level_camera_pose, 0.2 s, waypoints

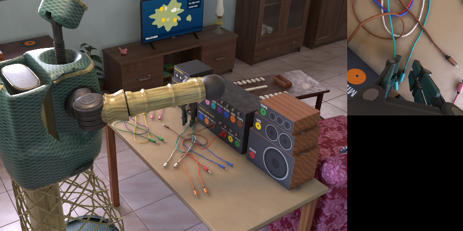R 97 1309 2094, 0 100 0, -92 0 39, 30. Base. Camera 1350, 1 52 86, 100 -1 0
R524827774500600500408500539030 B500500500

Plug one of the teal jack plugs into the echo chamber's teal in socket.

R523830773500600500409500542015
